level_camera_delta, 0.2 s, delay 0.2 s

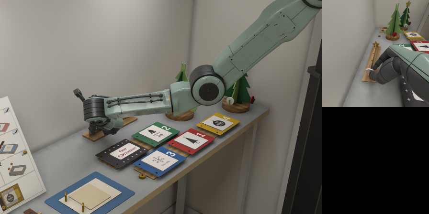R -180 822 1466, -43 79 44, 74 2 68, 6, tips 19 39 149, 21 74 150, 8 53 89, -13 48 79. Camera 862, 2 44 90, 100 -5 0

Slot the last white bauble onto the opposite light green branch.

R500500500500500500494t500507500i501491500m500500499r500500500
